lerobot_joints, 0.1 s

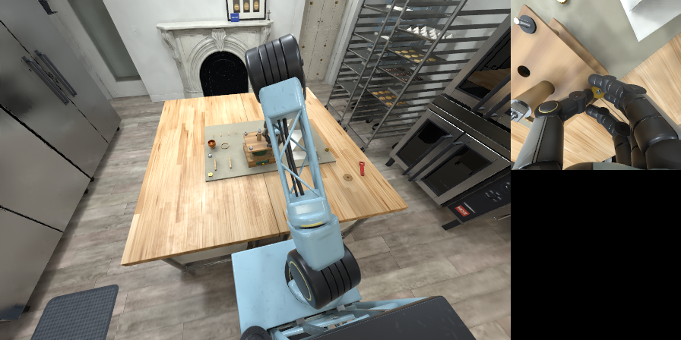R joints -11 41 -27 94 23 49 112, 770 -91 1087, 1 0 -100, -73 -68 -1, 16, tips 0 -16 174, 30 -4 174, 0 23 178, -30 -9 171. Torso joints 644. Base. Camera 16 186 1791, 62 -14 -77, -22 -98 0
{"j1.pos": -11.2, "j2.pos": 41.5, "j3.pos": -26.6, "j4.pos": 94.4, "j5.pos": 23.4, "j6.pos": 49.1, "j7.pos": 112.3, "grip.pos": 10, "thumb_x.pos": 0.0, "thumb_y.pos": -15.7, "thumb_z.pos": 173.9, "index_x.pos": 30.3, "index_y.pos": -4.3, "index_z.pos": 174.1, "middle_x.pos": 0.0, "middle_y.pos": 23.4, "middle_z.pos": 178.5, "ring_x.pos": -30.3, "ring_y.pos": -8.7, "ring_z.pos": 171.5, "t1.pos": 644.3, "forward.pos": 0.0, "left.pos": 0.0, "turn_left.pos": 0.0}

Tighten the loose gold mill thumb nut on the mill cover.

{"j1.pos": -11.3, "j2.pos": 41.3, "j3.pos": -26.8, "j4.pos": 94.8, "j5.pos": 23.4, "j6.pos": 49.4, "j7.pos": 112.7, "grip.pos": 1, "thumb_x.pos": 0.0, "thumb_y.pos": 0.7, "thumb_z.pos": 166.0, "index_x.pos": 30.3, "index_y.pos": 3.2, "index_z.pos": 177.4, "middle_x.pos": 0.0, "middle_y.pos": 1.4, "middle_z.pos": 170.0, "ring_x.pos": -30.3, "ring_y.pos": -8.8, "ring_z.pos": 171.5, "t1.pos": 644.3, "forward.pos": 0.0, "left.pos": 0.0, "turn_left.pos": 0.0}
